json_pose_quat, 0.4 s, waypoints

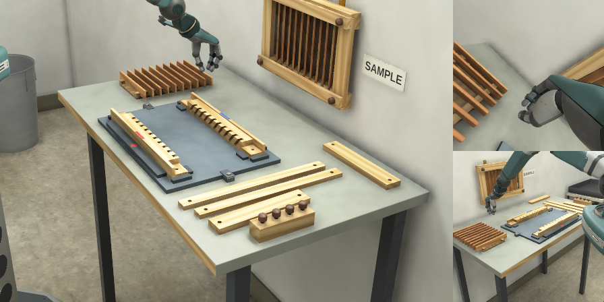R 553 -507 85, 0 -2 -100, 69 -72 2, 10, tips 15 34 124, 21 59 125, 4 60 125. Base. Camera -1263 -961 763, 87 18 -46, 22 -98 1
{"arm": {"position": [0.553, -0.507, 0.085], "rotation": [0.011, 0.928, 0.373, -0.002], "gripper": 0.010, "thumb": [0.015, 0.034, 0.124], "index": [0.021, 0.059, 0.125], "middle": [0.004, 0.060, 0.125]}, "base": [0.000, 0.000, 0.000]}

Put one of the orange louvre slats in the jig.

{"arm": {"position": [0.684, -0.452, 0.075], "rotation": [-0.022, 0.928, 0.366, 0.060], "gripper": 0.012, "thumb": [0.015, 0.033, 0.124], "index": [0.021, 0.060, 0.125], "middle": [0.004, 0.061, 0.126]}}
